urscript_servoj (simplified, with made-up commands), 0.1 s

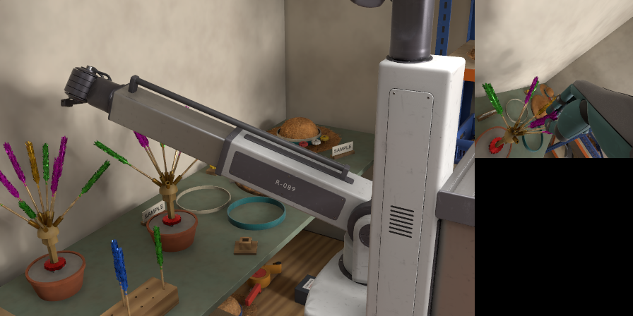R joints -14 110 264 -61 -103 62, 769 5 1210, -6 -40 -92, 35 -87 35, 7, tips 15 35 122, 24 55 121, 6 59 123, -8 30 74, -17 31 66. Torso joints 607. Base. Camera -310 1002 1696, 54 -75 -40, -82 -57 -5
servoj([-0.2530, 1.9144, 0.264, -1.0647, -1.7936, 1.0797])
rq_move(235)
set_thumb([0.015, 0.035, 0.122])
set_index([0.024, 0.055, 0.121])
set_middle([0.006, 0.059, 0.123])
set_ring([-0.008, 0.030, 0.074])
set_little([-0.017, 0.031, 0.066])
set_torso([0.607])
set_base([0.000, 0.000, 0.0000])

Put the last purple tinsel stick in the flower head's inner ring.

servoj([-0.2454, 1.8968, 0.257, -1.0589, -1.7771, 1.0921])
rq_move(245)
set_thumb([0.015, 0.037, 0.122])
set_index([0.023, 0.054, 0.121])
set_middle([0.006, 0.057, 0.123])
set_ring([-0.008, 0.030, 0.072])
set_little([-0.017, 0.031, 0.067])
